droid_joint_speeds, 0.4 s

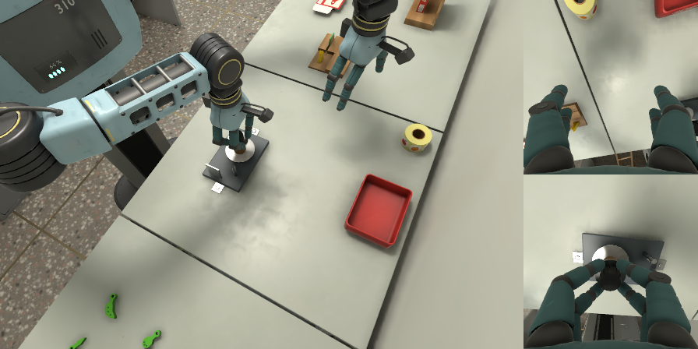R joints 94 -10 -98 74 -84 83 -27, 397 139 72, 0 0 -100, 37 -93 0, 14, tips 20 -15 130, 19 15 131, -19 17 131, -19 -17 131. L joints 99 60 -94 82 -86 95 -68, 525 373 142, 0 0 -100, 0 -100 0, 112, tips 19 66 131, 19 -66 131, -19 -66 131, -19 66 131. Torso joints 625. Base. Camera 740 -74 658, -36 28 -89, 72 69 -8

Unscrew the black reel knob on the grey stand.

[-0.04, 0.02, 0.04, 0.02, -0.06, 0.03, -2.09, 1.00, 0.000, 0.000, 0.000, 0.000, 0.000, 0.000, 0.000, 0.000, 0.000, 0.000, 0.000, 0.000, 0.00, 0.00, 0.00, 0.00, 0.00, 0.00, 0.00, 0.00, 0.000, 0.000, 0.000, 0.000, 0.000, 0.000, 0.000, 0.000, 0.000, 0.000, 0.000, 0.000, 0.000, 0.000, 0.000, 0.000]
